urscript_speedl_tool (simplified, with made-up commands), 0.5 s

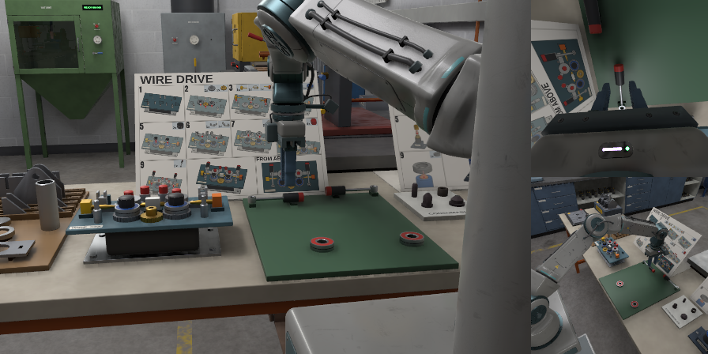R 44 291 1051, 0 100 -1, 15 -1 -99, 34. Base. Camera 358, 0 27 96, 100 1 0

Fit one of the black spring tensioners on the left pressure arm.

speedl(in_tool([0.000, -0.001, 0.007, 0.01, 0.00, 0.01]), a=5)
rq_move(176)
set_base([0.000, 0.000, 0.000])
